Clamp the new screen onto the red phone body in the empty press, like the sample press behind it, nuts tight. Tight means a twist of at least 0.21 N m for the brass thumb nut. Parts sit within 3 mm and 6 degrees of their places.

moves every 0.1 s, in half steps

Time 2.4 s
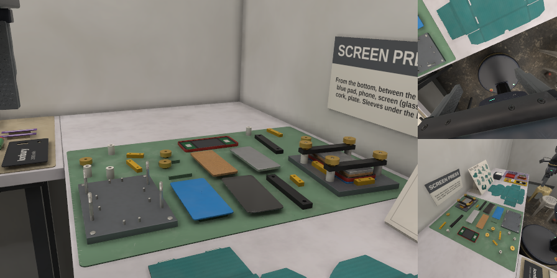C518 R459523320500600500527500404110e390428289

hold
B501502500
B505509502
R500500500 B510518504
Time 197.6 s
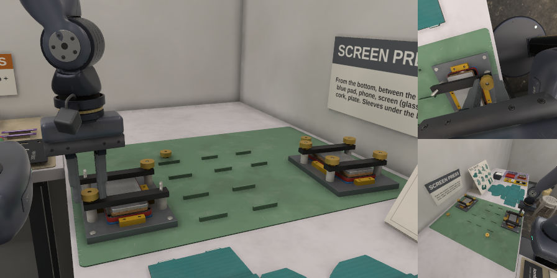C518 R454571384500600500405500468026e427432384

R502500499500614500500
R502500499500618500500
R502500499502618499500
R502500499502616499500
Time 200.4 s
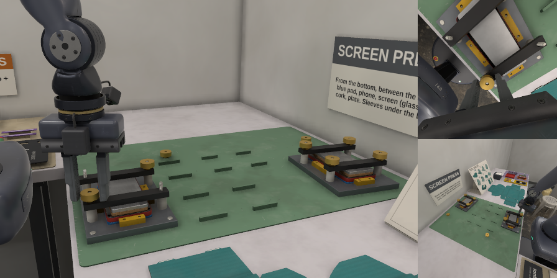C518 R454571384500600500599500514034e427432384

R500500500500384500500
R500500500500384500500
R500500500500384500500
R500500500500392500500
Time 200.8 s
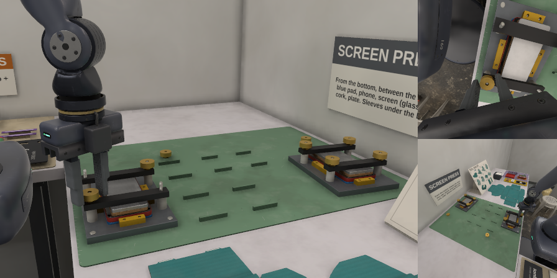C518 R454571384500600500552500585034e427432384

R499498498500434500500
R499498498500476500500
hold
hold
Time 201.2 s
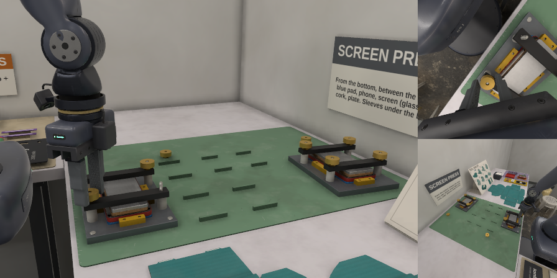C518 R454571384500600500525500597034e427432384

hold
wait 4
R499500498500550500489
R499500498500598500500
R500500500502614499500
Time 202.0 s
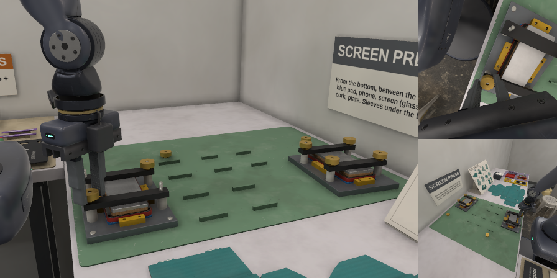C518 R454571384500600500557500582026e427432384

R499500498500618500500
R499500498500616500500
R499500498500614500500
R499500498500616500500
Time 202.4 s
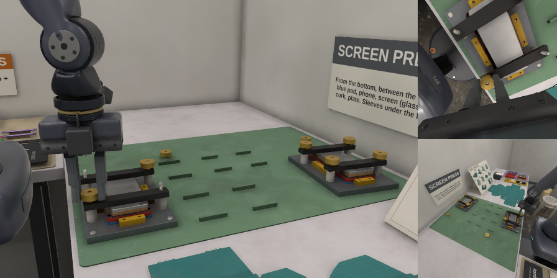C518 R454571384500600500600500508026e427432384

R500500500500618500500
R500500500500616500500
R500500500502616499500
R500500500502616499500
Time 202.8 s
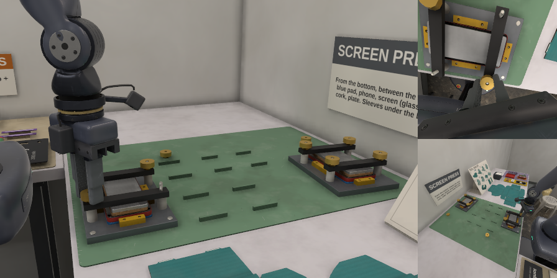C518 R454571384500600500569500428026e427432384

R500500500500618500500
R500500500501616502500
R500500500502616499500
R500500500502616499500
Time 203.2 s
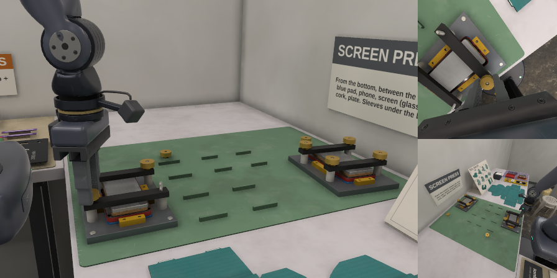C518 R454571384500600500487500401026e427432384

R499500498502616499500
R499500498500618500500
R499500498501618502500
R499500498502618499500
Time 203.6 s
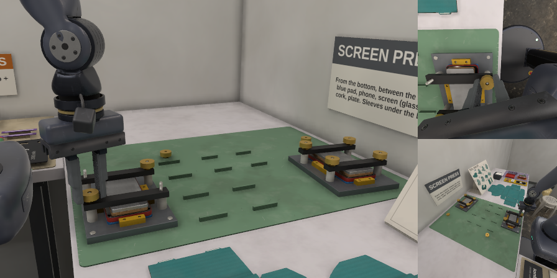C518 R454571384500600500415500447026e427432384

R499502498500618500500
R499500498500618500500
R499500498500616500500
R499502498500618500500
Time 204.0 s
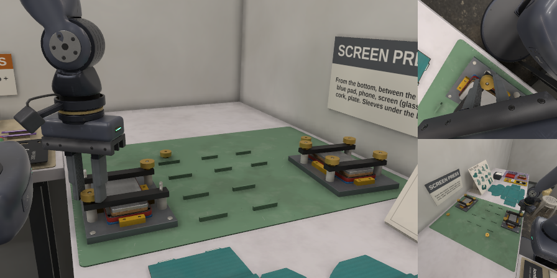C518 R454571384500600500406500533026e427432384

R499502498500614500500
R499502498502618499500
R499502498502600499508
R499500498500520500500
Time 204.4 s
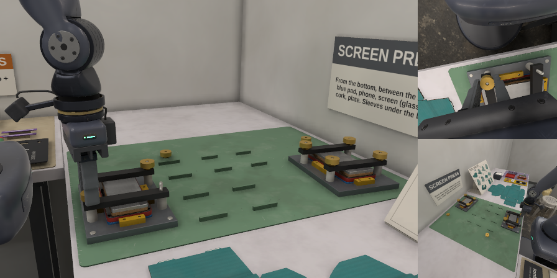C518 R454571384500600500461500592032e427432384

R499500498500430500500
R500500500500390500500
R500500500500384500500
R500500500500384500500
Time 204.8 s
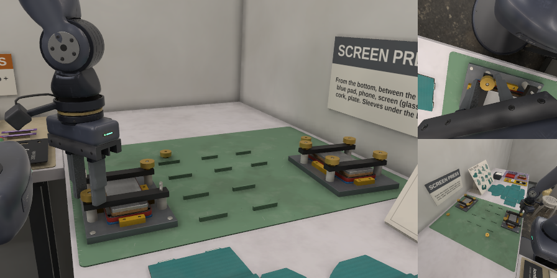C518 R454571384500600500412500547034e427432384

R500500500500382500500
R500498500500384500500
R500498500500384500500
R500500497499382498500
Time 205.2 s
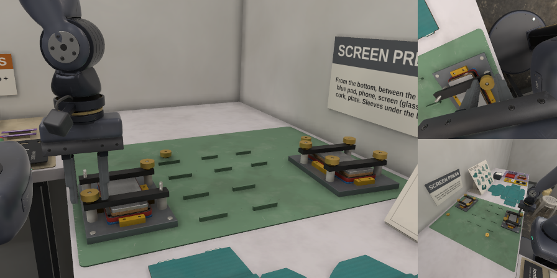C518 R454571384500600500408500460034e427432384

R500500497499384498500
R500500500498382501500
R500500500498384501500
R500500500500382500500
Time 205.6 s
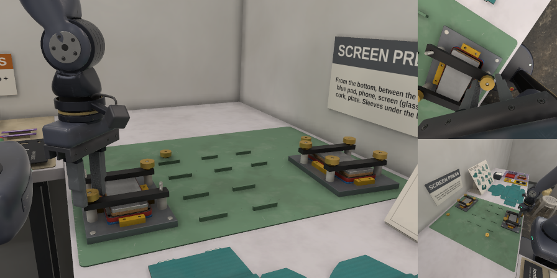C518 R454571384500600500474500403034e427432384

R499500498500384500500
R499500498500382500500
R500500500500384500500
R500498500500382500500
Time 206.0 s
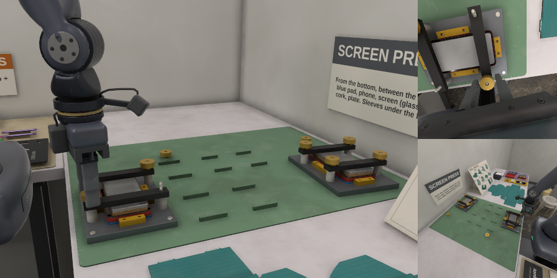C518 R454571384500600500559500419034e427432384

R500498500500384500500
R500500500499382498500
R500500500499400498488
R499500498498482501500
